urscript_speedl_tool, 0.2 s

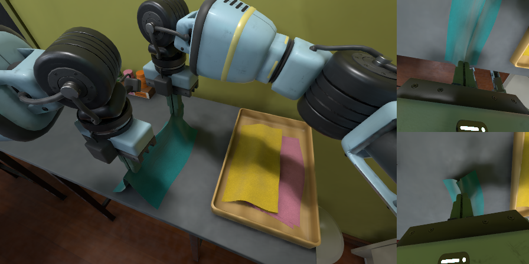R -60 314 351, -1 100 -1, 91 0 -40, 2. L -131 314 187, -1 100 0, 92 0 -40, 2. Base. Head -3 49. Camera 411, 0 75 66, 100 0 0

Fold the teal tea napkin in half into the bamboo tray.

speedl(in_tool([0.014, -0.004, -0.074, 0.00, 0.00, 0.00]), a=5) # right
rq_move(244) # right
speedl(in_tool([0.015, 0.003, -0.076, 0.01, 0.00, -0.02]), a=5) # left
rq_move(244) # left
set_base([0.000, 0.000, 0.00])
set_head([0.00, 0.00])
